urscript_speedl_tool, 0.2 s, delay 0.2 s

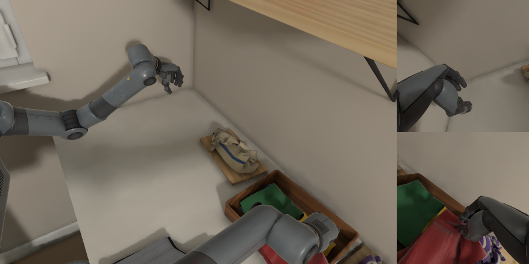R 303 639 355, 19 97 13, 79 -24 56, 0, tips 17 42 121, 24 57 124, 6 58 125, -13 52 121. L -83 556 947, 13 98 17, -57 21 -79, 36, tips 17 -20 124, 26 -73 125, 6 -74 124, -15 -74 121. Camera 740, 2 64 77, 100 -3 0

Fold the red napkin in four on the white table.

speedl(in_tool([-0.004, 0.036, 0.040, -0.27, 0.01, 0.00]), a=5) # right
rq_move(254) # right
set_thumb([0.000, 0.000, 0.000]) # right
set_index([0.000, 0.000, 0.000]) # right
set_middle([0.000, 0.000, 0.000]) # right
set_ring([0.000, 0.000, 0.000]) # right
speedl(in_tool([0.000, 0.000, 0.000, 0.00, 0.00, 0.00]), a=5) # left
rq_move(158) # left
set_thumb([0.000, 0.000, 0.000]) # left
set_index([0.000, 0.000, 0.000]) # left
set_middle([0.000, 0.000, 0.000]) # left
set_ring([0.000, 0.000, 0.000]) # left
